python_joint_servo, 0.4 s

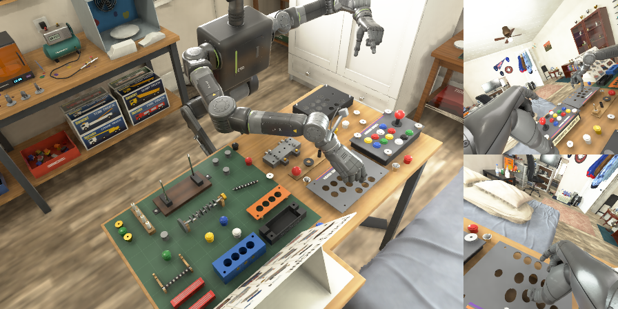R joints 93 22 -78 54 73 -56 38, 735 -117 883, -1 29 -96, 100 1 -1, 39, tips 15 10 125, 15 83 126, 6 44 74, -10 40 66, -21 39 59. L joints 36 87 -7 122 102 -39 12, 470 273 1058, 35 -46 -82, -80 32 -51, 72, tips 15 12 123, 15 -105 124, 6 -44 74, -10 -40 67, -22 -39 59. Torso joints 197. Base. Camera 1110 -813 1735, -59 39 -70, 63 77 -10
right.servo_j([1.617, 0.381, -1.354, 0.934, 1.272, -0.972, 0.658])
right.gripper.move(0.039)
right.move_thumb(0.015, 0.010, 0.125)
right.move_index(0.015, 0.083, 0.126)
right.move_middle(0.006, 0.044, 0.074)
right.move_ring(-0.010, 0.040, 0.066)
right.move_little(-0.021, 0.039, 0.059)
left.servo_j([0.625, 1.519, -0.124, 2.124, 1.783, -0.680, 0.216])
left.gripper.move(0.072)
left.move_thumb(0.015, 0.012, 0.123)
left.move_index(0.015, -0.105, 0.124)
left.move_middle(0.006, -0.044, 0.074)
left.move_ring(-0.010, -0.040, 0.067)
left.move_little(-0.022, -0.039, 0.059)
torso.move(0.197)
base.move(0.000, 0.000, 0.000)

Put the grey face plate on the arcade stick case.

right.servo_j([1.619, 0.384, -1.353, 0.938, 1.273, -0.975, 0.659])
right.gripper.move(0.038)
right.move_thumb(0.015, 0.010, 0.124)
right.move_index(0.015, 0.084, 0.126)
right.move_middle(0.006, 0.043, 0.074)
left.servo_j([0.970, 1.204, -0.487, 1.877, 1.601, -0.850, 0.402])
left.move_index(0.015, -0.106, 0.124)
left.move_little(-0.021, -0.039, 0.059)
torso.move(0.196)
